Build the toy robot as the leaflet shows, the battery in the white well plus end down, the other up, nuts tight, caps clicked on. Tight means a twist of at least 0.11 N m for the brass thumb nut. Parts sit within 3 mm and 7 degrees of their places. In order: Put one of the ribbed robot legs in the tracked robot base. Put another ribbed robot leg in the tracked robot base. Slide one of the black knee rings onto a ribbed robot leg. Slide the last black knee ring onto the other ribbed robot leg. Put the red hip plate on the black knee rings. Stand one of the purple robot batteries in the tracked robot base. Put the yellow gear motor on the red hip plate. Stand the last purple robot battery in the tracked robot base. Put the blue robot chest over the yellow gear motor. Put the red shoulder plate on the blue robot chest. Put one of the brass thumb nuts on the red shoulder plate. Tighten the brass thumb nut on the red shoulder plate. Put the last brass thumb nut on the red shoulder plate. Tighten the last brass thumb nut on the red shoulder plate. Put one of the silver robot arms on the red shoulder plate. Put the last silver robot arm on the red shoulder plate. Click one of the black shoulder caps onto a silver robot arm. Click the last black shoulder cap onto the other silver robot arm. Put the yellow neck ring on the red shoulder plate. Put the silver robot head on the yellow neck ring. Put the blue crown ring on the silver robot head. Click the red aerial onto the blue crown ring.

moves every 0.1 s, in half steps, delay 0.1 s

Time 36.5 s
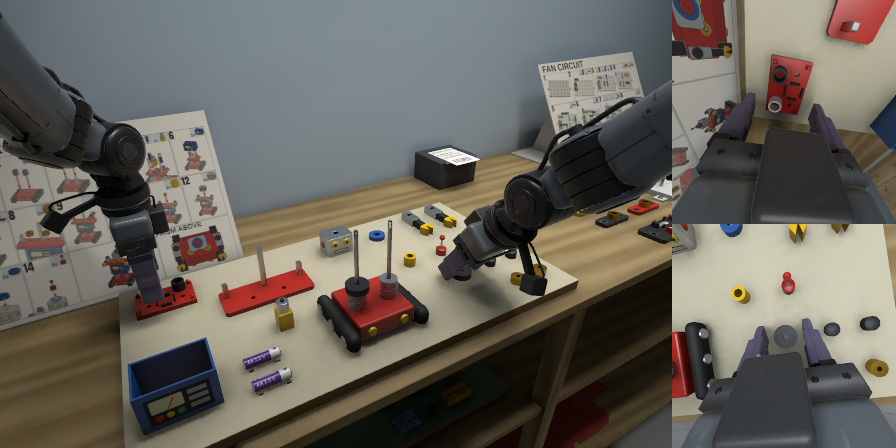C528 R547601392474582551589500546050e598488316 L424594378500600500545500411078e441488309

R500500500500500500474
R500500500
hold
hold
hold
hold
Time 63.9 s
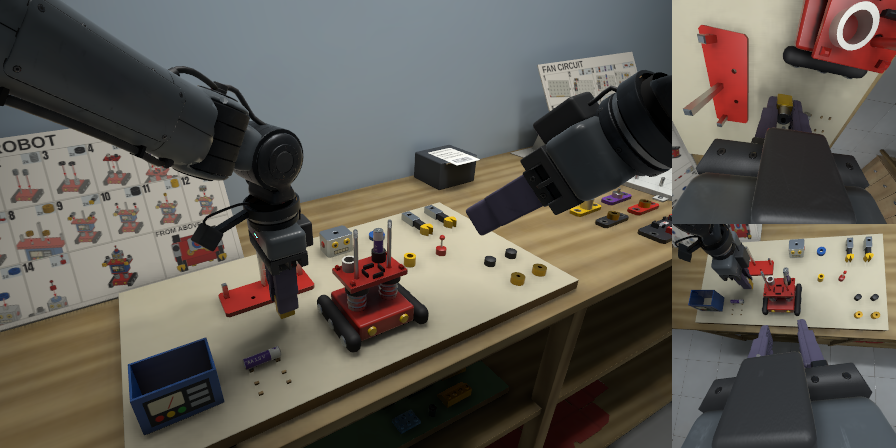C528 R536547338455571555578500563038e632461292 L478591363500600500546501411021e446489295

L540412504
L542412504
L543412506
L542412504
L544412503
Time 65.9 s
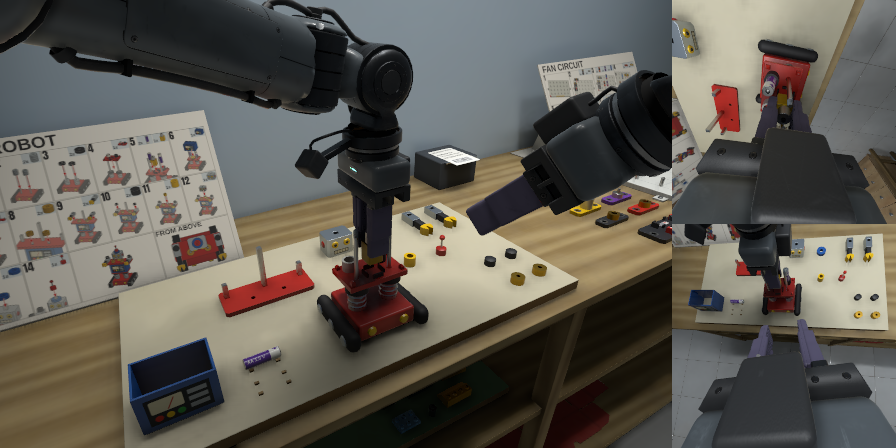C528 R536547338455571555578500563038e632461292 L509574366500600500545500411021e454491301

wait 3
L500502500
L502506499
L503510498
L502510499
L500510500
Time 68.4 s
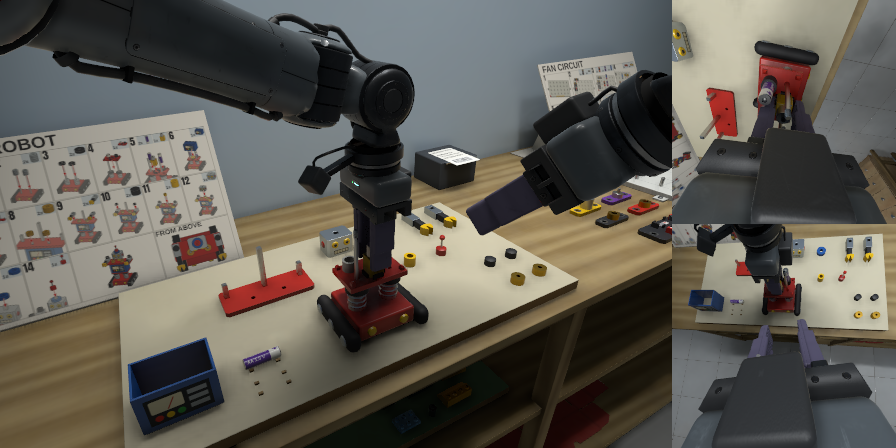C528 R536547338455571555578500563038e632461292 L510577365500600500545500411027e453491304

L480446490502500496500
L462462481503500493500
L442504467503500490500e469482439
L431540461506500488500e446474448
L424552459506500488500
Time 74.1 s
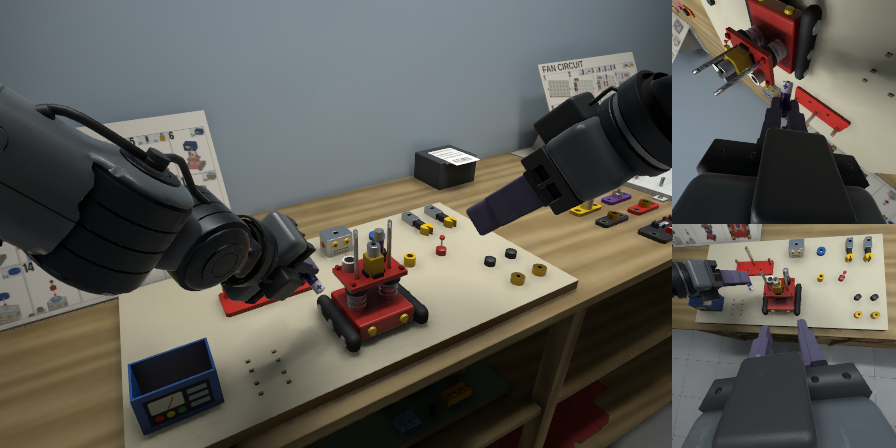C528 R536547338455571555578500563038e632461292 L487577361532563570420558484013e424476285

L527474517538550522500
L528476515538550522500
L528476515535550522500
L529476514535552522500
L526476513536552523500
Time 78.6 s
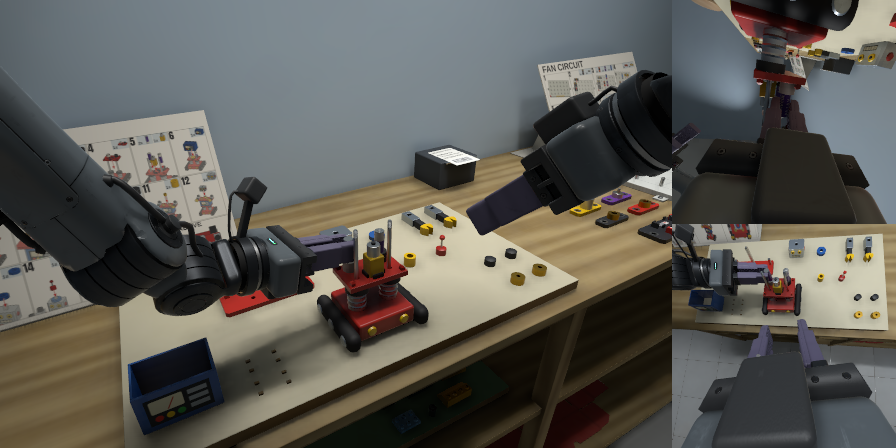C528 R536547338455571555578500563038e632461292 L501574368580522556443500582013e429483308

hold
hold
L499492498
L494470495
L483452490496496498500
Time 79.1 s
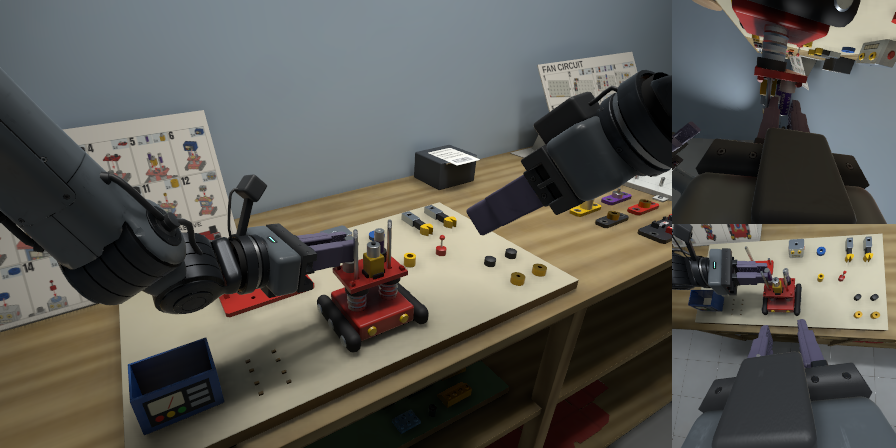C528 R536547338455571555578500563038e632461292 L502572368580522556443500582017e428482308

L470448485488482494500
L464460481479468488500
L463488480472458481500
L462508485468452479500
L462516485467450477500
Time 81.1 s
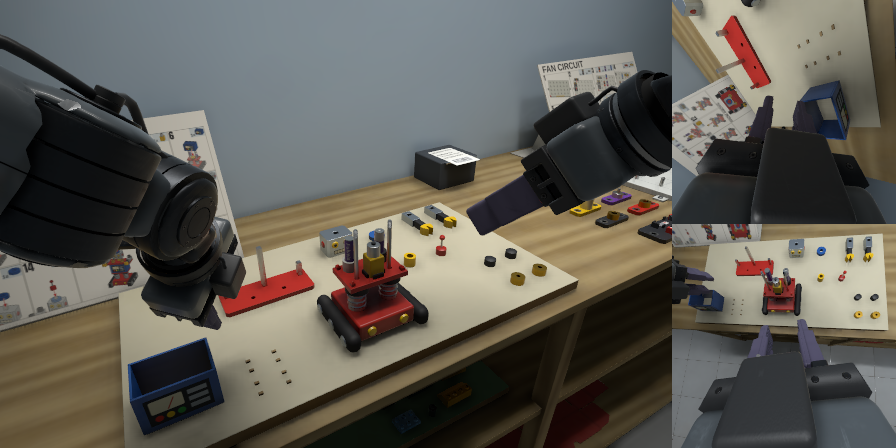C528 R536547338455571555578500563038e632461292 L460579343490588547481544412038e427469266

L470516468465450478535
L471516469465450478500
L471514469465450478500
L475518469468454479500
L481528477475466486500
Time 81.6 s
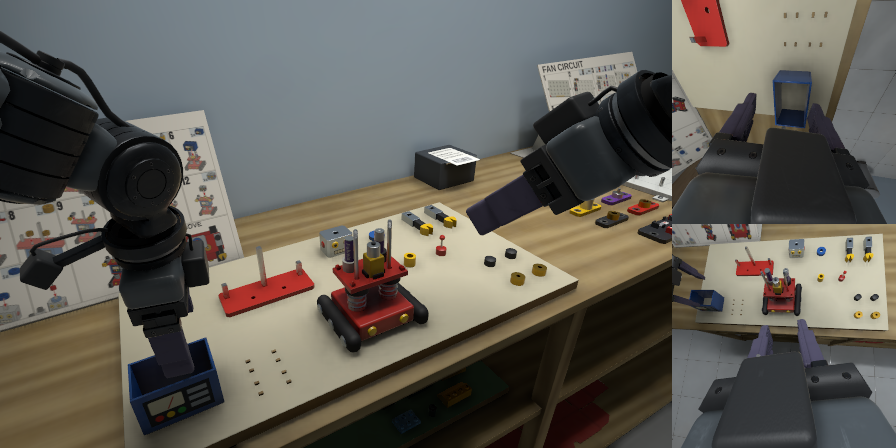C528 R536547338455571555578500563038e632461292 L452583334495599511532512406080e428469265

L490532485483478490500
L498520494
hold
hold
hold
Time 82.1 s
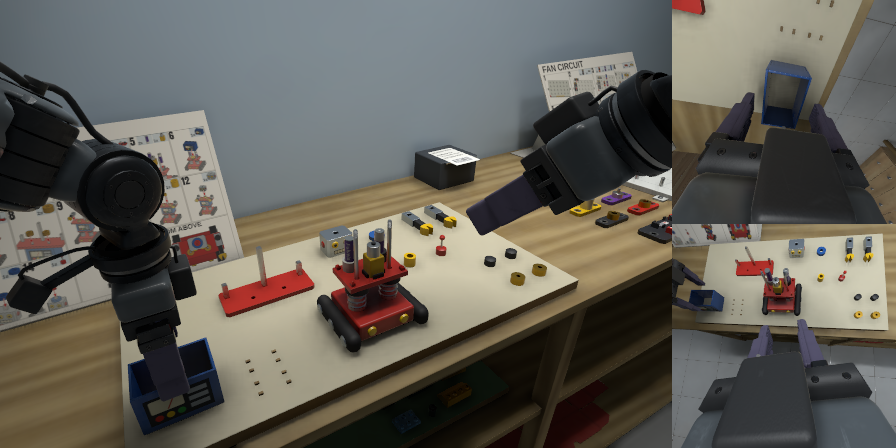C528 R536547338455571555578500563038e632461292 L450588331500600500545500411080e434474267

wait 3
L498522501
L498542501
L502550503
L501550502
L500540500
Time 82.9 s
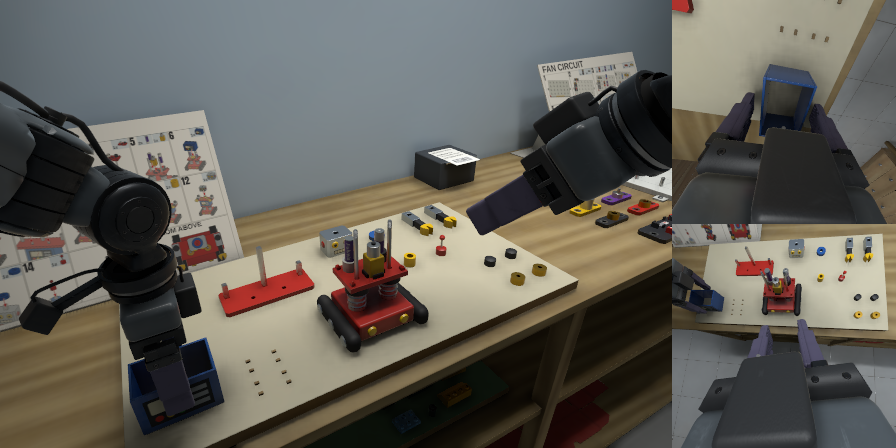C528 R536547338455571555578500563038e632461292 L450596332500600500545500411080e436477271

L500526500
L499512498
hold
hold
L500500500500500500472
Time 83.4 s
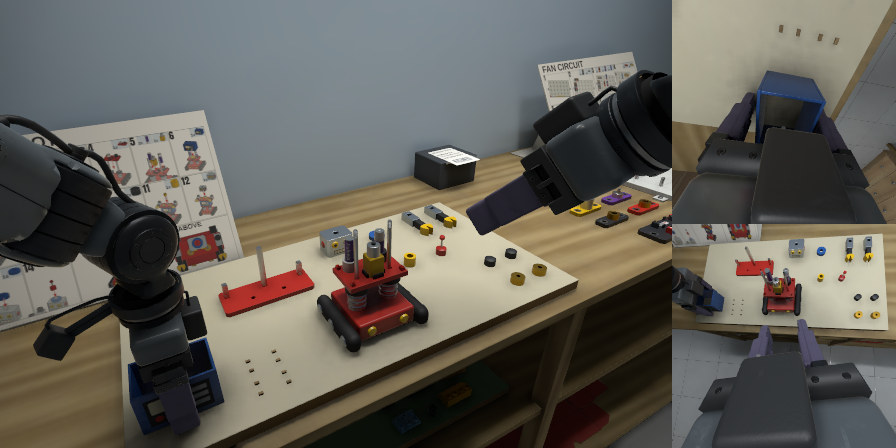C528 R536547338455571555578500563038e632461292 L450602332500600500545500411080e438479274

L500500500
hold
hold
hold
hold
hold
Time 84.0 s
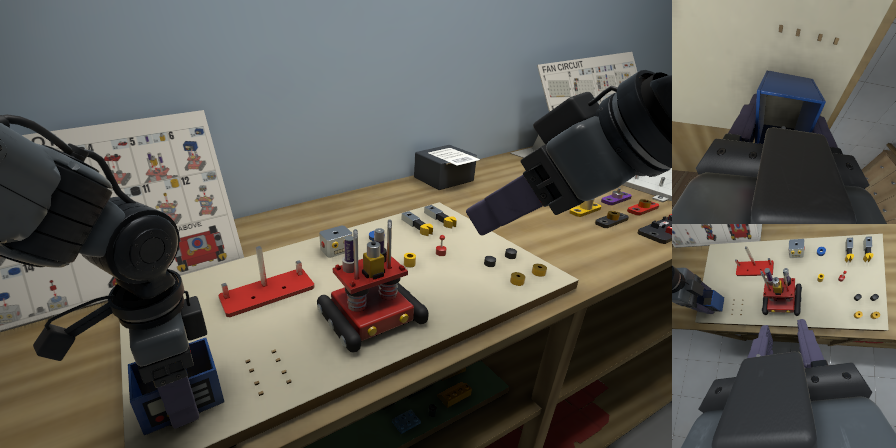C528 R536547338455571555578500563038e632461292 L450602332500600500545500411061e438479274

hold
L507474503
L517448507
L539436517
L563434529e519498482
L574434535
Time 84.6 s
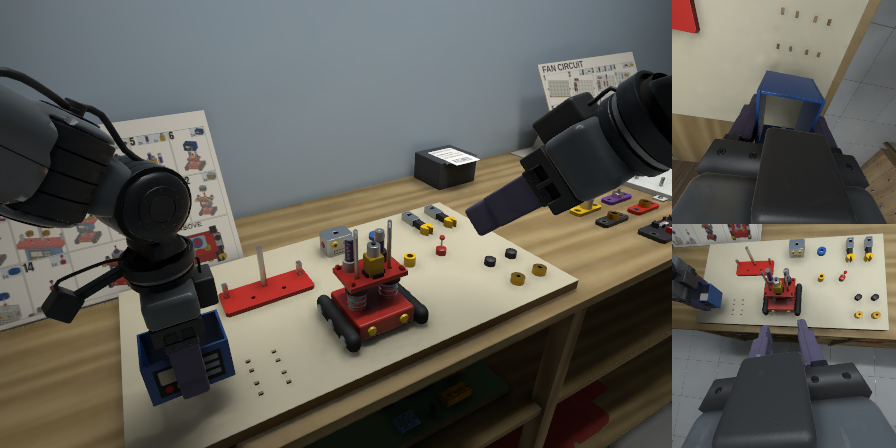C528 R536547338455571555578500563038e632461292 L456591334500600501545501411061e437477270

L576436534
L576436534
L576436534
L576438534
L576438534
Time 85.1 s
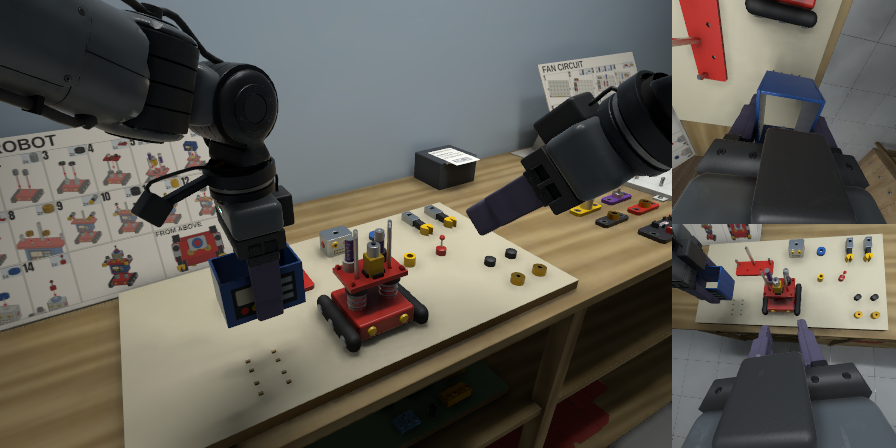C528 R536547338455571555578500563038e632461292 L477573343500600500545500411061e443479269

L576438537
L575442540
L574458553
L571478565
L565500574
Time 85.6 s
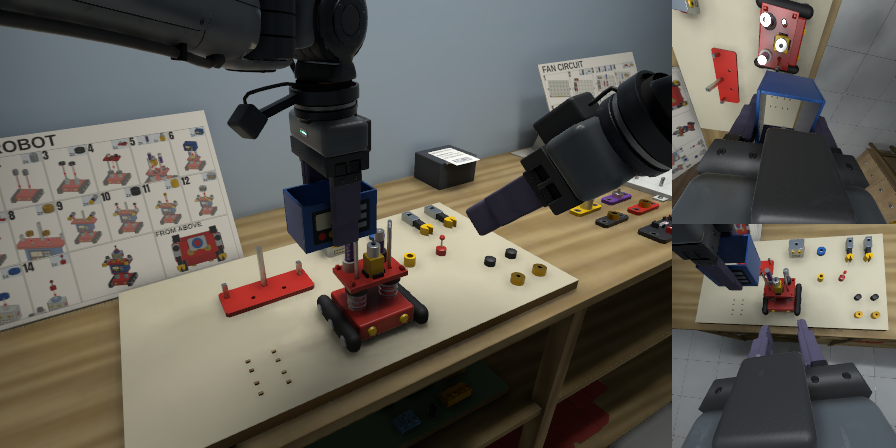C528 R536547338455571555578500563038e632461292 L498558356500600500545500411061e451486278

L556520571
L533542546
L512552516
L500536500
hold
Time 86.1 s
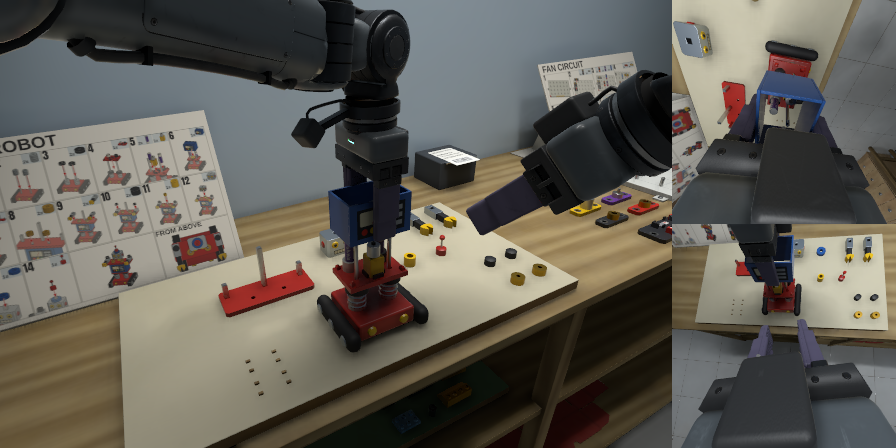C528 R536547338455571555578500563038e632461292 L508567368500600500545500411061e459491295

hold
hold
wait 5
L500502500
L500506500
L500510500
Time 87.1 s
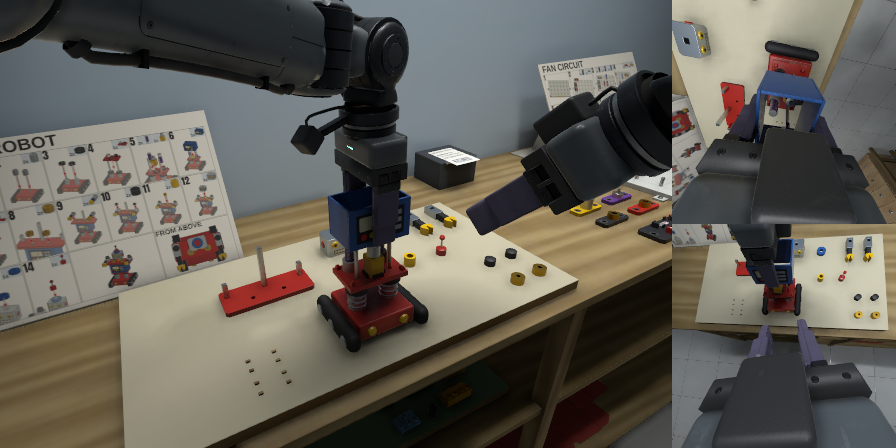C528 R536547338455571555578500563038e632461292 L508568368500600500545500411061e459491296

L500512500500502500500
L500512500
L500510500
L500510500
L500510500
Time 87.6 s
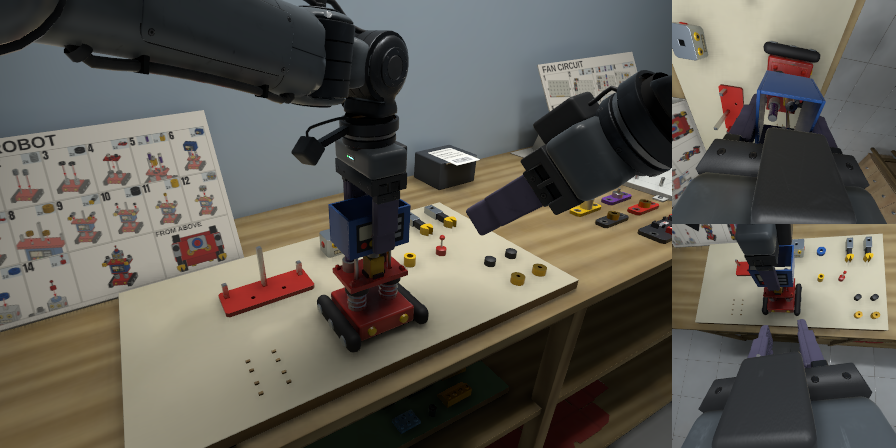C528 R536547338455571555578500563038e632461292 L508571368500600500544500410061e458492297

L500510500
L500510500
L500510500
L500512500
L500512500
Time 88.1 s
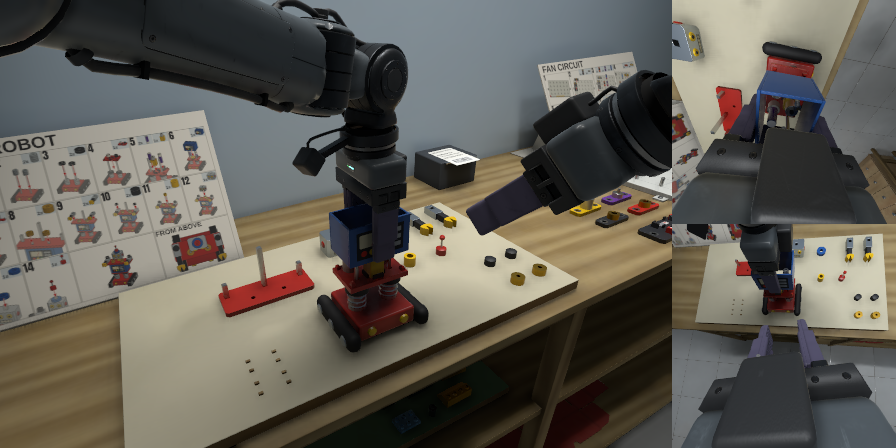C528 R536547338455571555578500563038e632461292 L508574368500600500544500410061e458492298

L500510500
L500510500
L500510500
L500510500
L502510499
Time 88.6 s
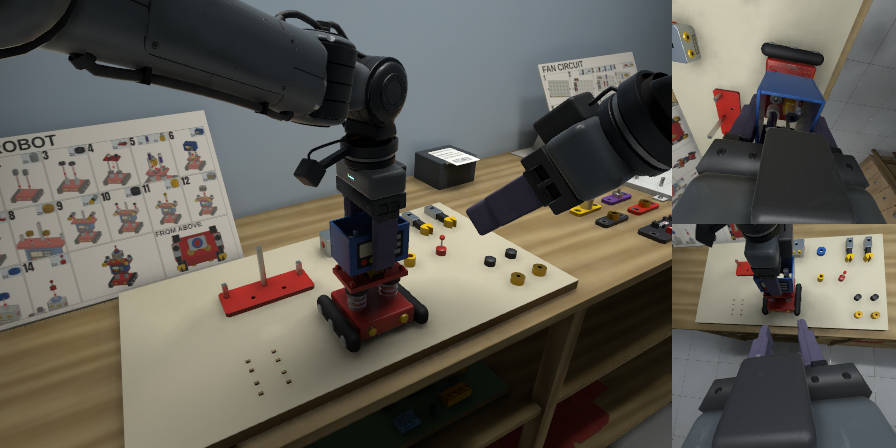C528 R536547338455571555578500563038e632461292 L508577368500600500544500410061e458492299

L502512499
L500510500
L500510500
L500510500
L500510500
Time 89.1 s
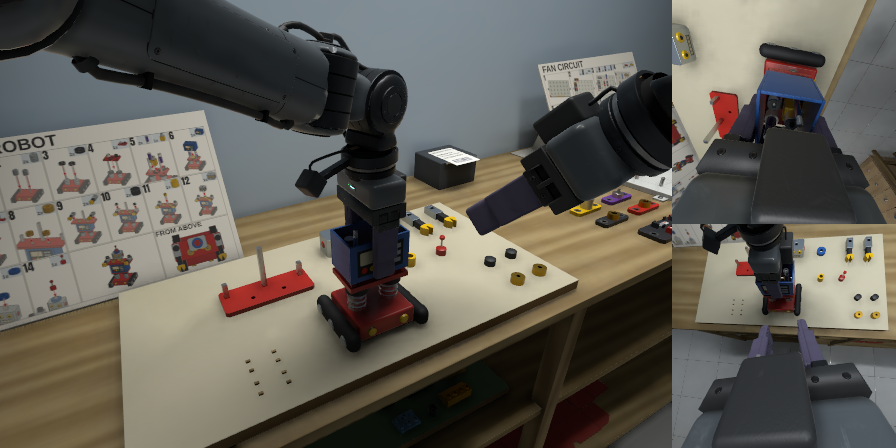C528 R536547338455571555578500563038e632461292 L509580367500600500544500410061e458492300

L500510500
hold
hold
L500502500500500500513
hold
hold
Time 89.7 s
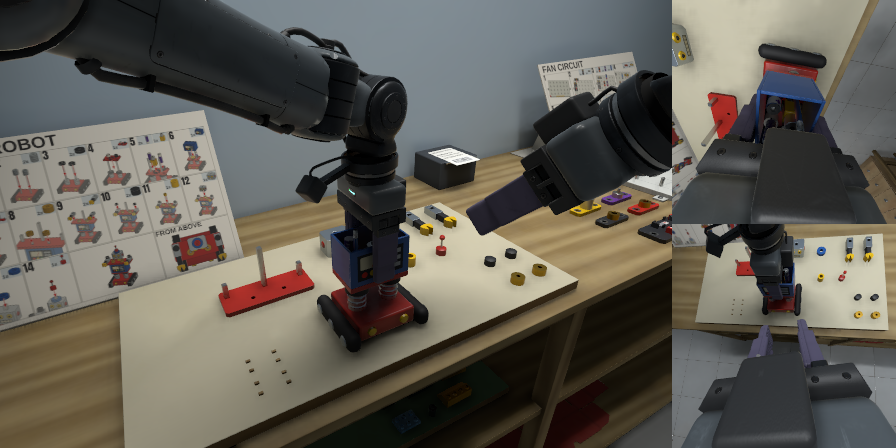C528 R536547338455571555578500563038e632461292 L509582368500600500544500410061e458492301

hold
L500496500
L500474500
L500450500
L498428501
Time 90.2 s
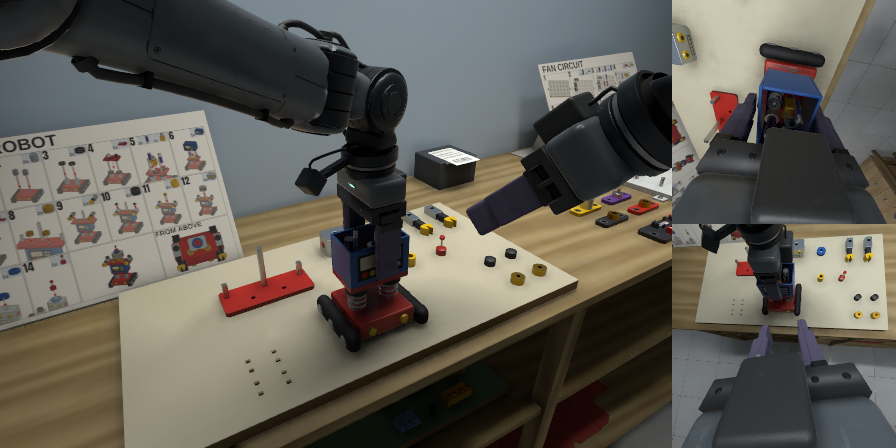C528 R536547338455571555578500563038e632461292 L509578368500600500544500410074e458492300

L493414505
L472424520
L447444536
L430460547
L424470552
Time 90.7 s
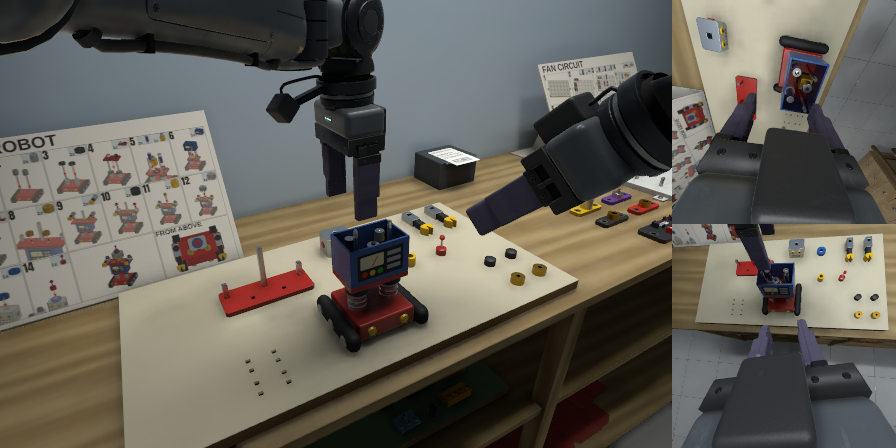C528 R536547338455571555578500563038e632461292 L500559373500600500544500410074e462491293

L422478553498498501500
L421484554
L422504553
L427528549
L440554540
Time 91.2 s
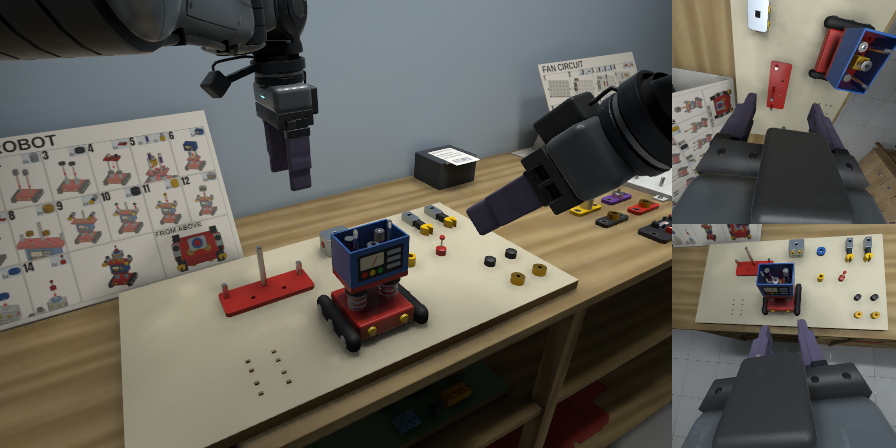C528 R536547338455571555578500563038e632461292 L479557388500600499545499411074e470493299

L453574531
L465586523
L472590520502498499503
L474592516
L476588515
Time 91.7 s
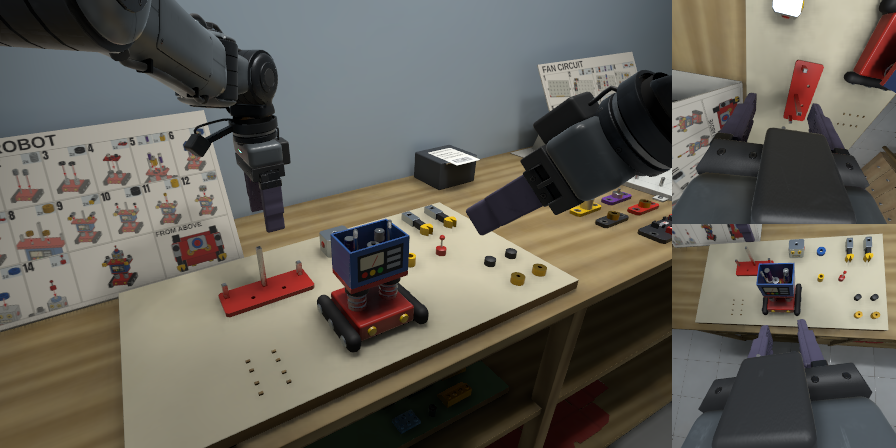C528 R536547338455571555578500563038e632461292 L468579396501600499545499411074e462493312

L484574512501500502500
L492556506
L498532501
hold
hold
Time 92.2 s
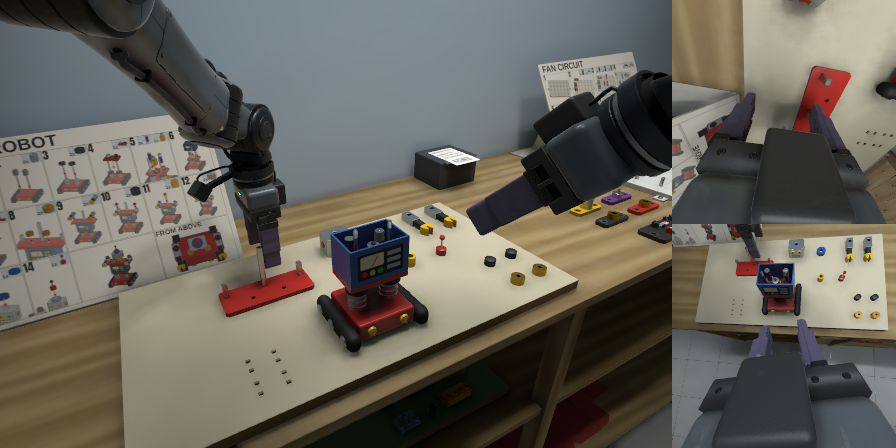C528 R536547338455571555578500563038e632461292 L465594398500600500546500411077e458491323

L499500498
hold
L500500500
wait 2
L512500482
L521498460
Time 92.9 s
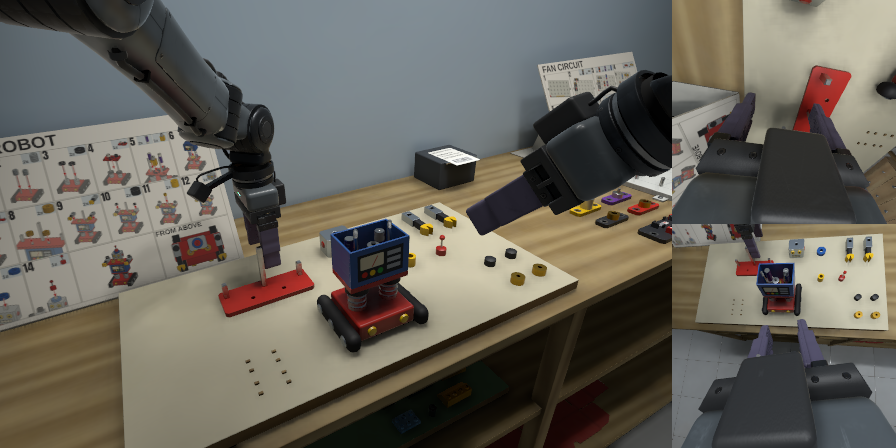C528 R536547338455571555578500563038e632461292 L465594398500600500546500411077e458491323

L524496437
L518490433
L503498449
L490508473500498500500
L490508490
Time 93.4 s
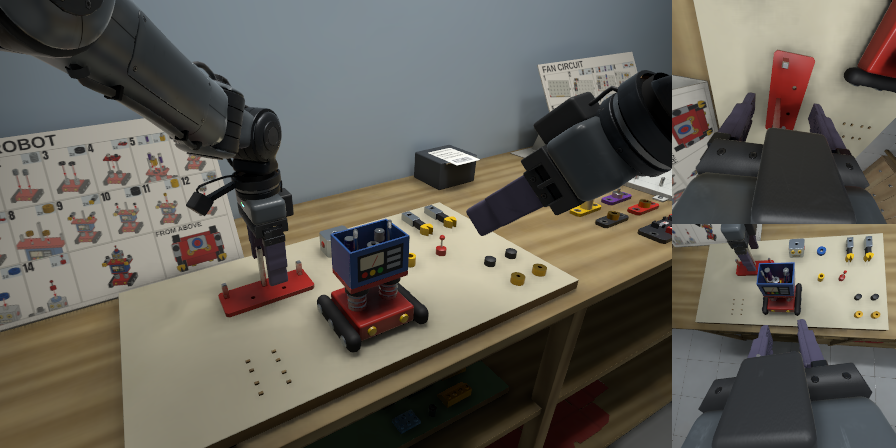C528 R536547338455571555578500563038e632461292 L469593383500600500546500411077e458492307

hold
hold
hold
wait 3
L498522501e506502513
L498544501500502500500
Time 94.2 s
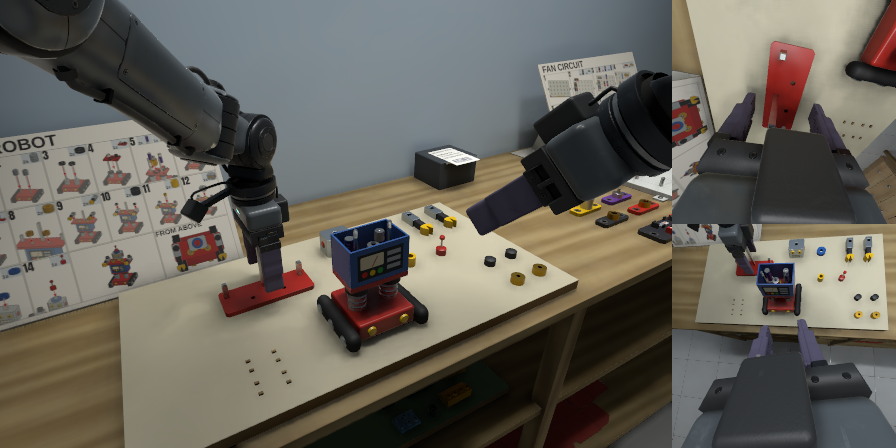C528 R536547338455571555578500563038e632461292 L468594382500600500546500411077e457492306

L501542502
L498528501
L497514500
hold
L500500500
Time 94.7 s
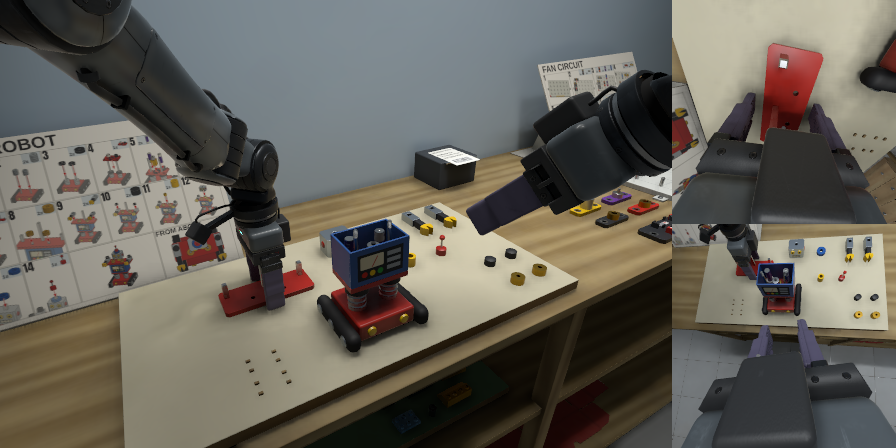C528 R536547338455571555578500563038e632461292 L467603382500600500546500411077e458492312

L500500500500500500470
hold
hold
hold
hold
hold
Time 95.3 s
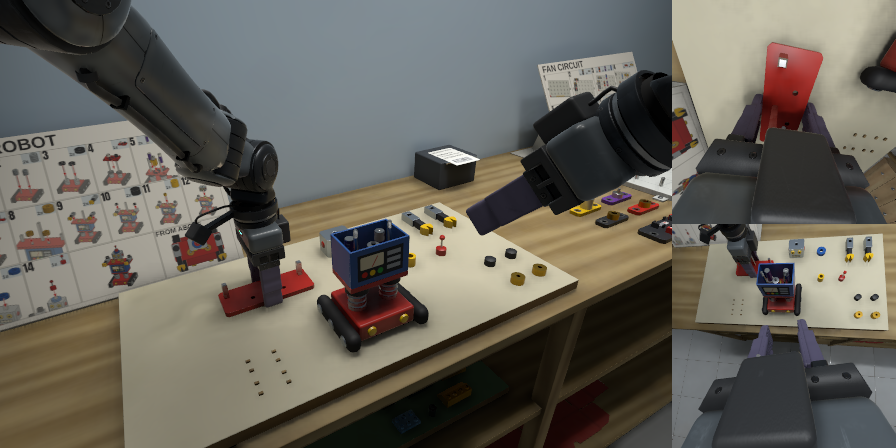C528 R536547338455571555578500563038e632461292 L467603382500600500546500411057e458492312

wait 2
L504474499
L512444496
L525424490
L538414485501500502500
L547410484501500504500
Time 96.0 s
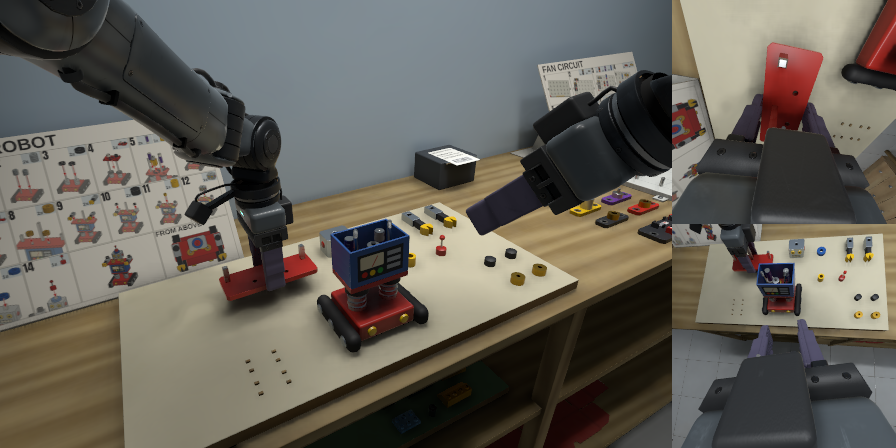C528 R536547338455571555578500563038e632461292 L470592381500600500546500411057e458492304

L549412482
L549412482
L553414482500502503500
L565424478501502504500
L575438474501500504500
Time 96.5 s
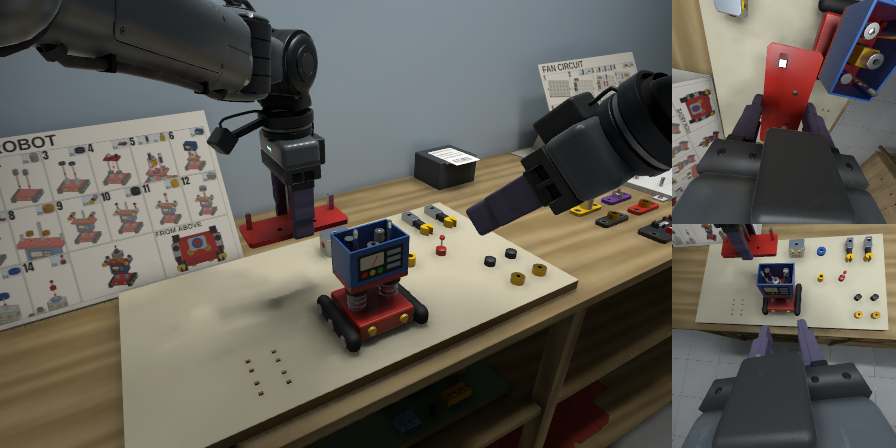C528 R536547338455571555578500563038e632461292 L484567376497600501545502411057e460491292

L585458471501500504500
L588478469501502504500
L570502474
L546520485501500502500
L523516494
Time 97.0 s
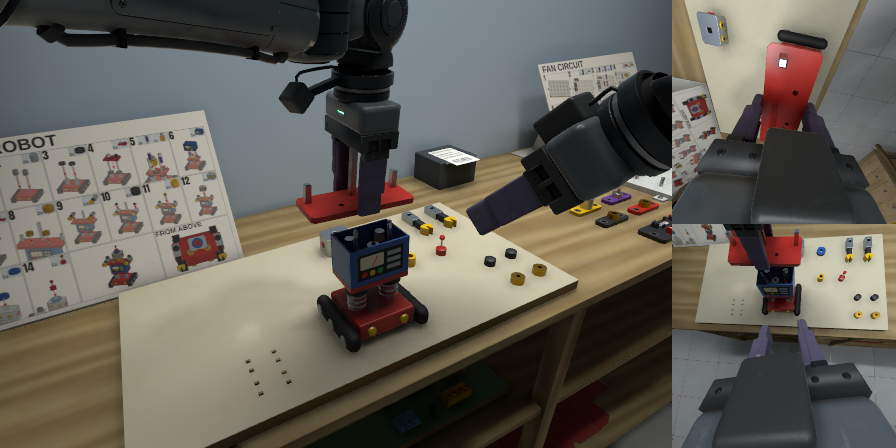C528 R536547338455571555578500563038e632461292 L505558368493600502544505410057e454491296

hold
hold
hold
L500500500
hold
hold
